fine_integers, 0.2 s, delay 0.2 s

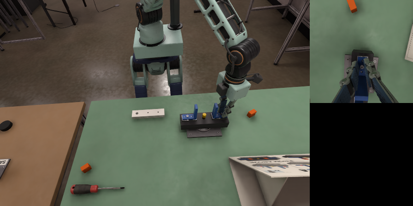R 497 290 104, 1 0 -100, 94 35 1, 15. Base. Camera 925 68 705, -63 -8 -77, 0 99 -10
49699,29040,10399,17947,25747,69,1502,0,0,0

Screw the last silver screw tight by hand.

49628,29020,10165,16702,26547,59,6,-6,6,0
